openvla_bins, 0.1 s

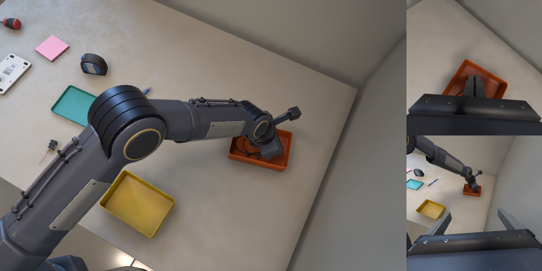R 82 233 448, 19 -43 88, 98 5 -19, 110. L 207 25 898, 48 26 83, 20 89 -40, 3. Camera 852, 3 -42 -91

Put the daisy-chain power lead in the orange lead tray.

128 128 128 128 128 128 255 128 128 128 128 128 128 14
